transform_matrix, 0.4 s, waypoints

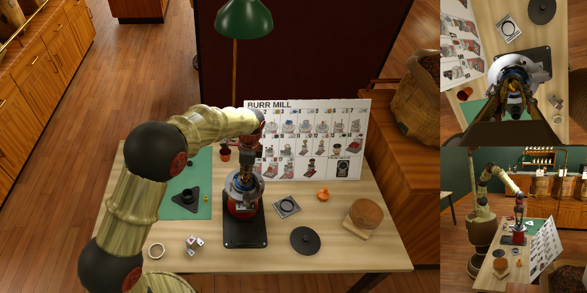R 291 -492 210, 0 0 -100, -81 59 0, 25. Base. Camera -230 -119 1084, 59 -31 -75, -47 -88 -1
matrix: -0.588 -0.809 0.002 0.291 -0.809 0.588 0.003 -0.492 -0.003 0.000 -1.000 0.210; gripper: 0.025
base: 0.000 0.000 0.000

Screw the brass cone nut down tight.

matrix: -0.999 -0.052 -0.001 0.292 -0.052 0.999 0.005 -0.490 0.001 0.005 -1.000 0.210; gripper: 0.010
base: 0.000 -0.001 0.001
